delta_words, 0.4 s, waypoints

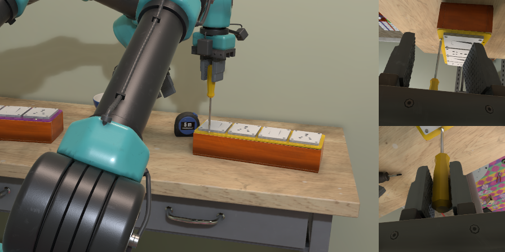R 67 292 1320, 0 100 0, 81 0 -59, 20. L -61 359 1385, 43 85 -31, 53 4 85, 57. Camera 506, 1 31 95, 100 -3 0

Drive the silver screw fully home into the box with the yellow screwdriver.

R right 2 down 2 ccw 10 close 20 L up 1 ccw 1
